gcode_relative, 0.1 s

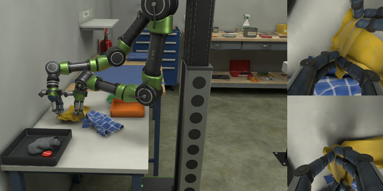R 605 2 64, -13 -4 -99, -3 -100 4, 0, tips 0 -8 145, 12 6 147, -12 4 147. L 508 4 63, 20 0 -98, 40 -91 8, 0, tips 0 11 144, 12 -1 146, -12 -2 146. Base. Camera 141 1305 686, 0 -93 -37, -100 -1 1

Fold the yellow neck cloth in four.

T1 G91 G1 X0.5 Y-0.1 Z0.3
T2 G91 G1 X0.0 Y0.0 Z0.0 A0.0 B0.0 C0.0 S0.3
